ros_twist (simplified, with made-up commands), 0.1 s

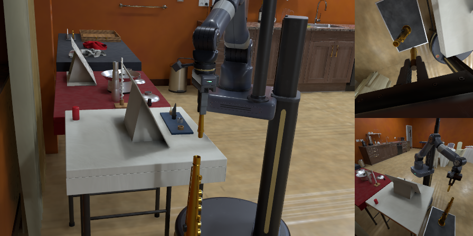R 78 576 254, -1 -2 -100, 50 -87 1, 13. Base. Camera -177 1749 638, 26 -91 -33, -96 -29 5

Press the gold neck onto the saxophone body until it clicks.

twist: {linear: {x: -0.008, y: 0.012, z: 0.002}, angular: {x: 0.01, y: 0.01, z: 0.06}}
gripper: {position: 0.000}
cmd_vel: {linear: {x: 0.000, y: 0.000}, angular: {z: 0.00}}
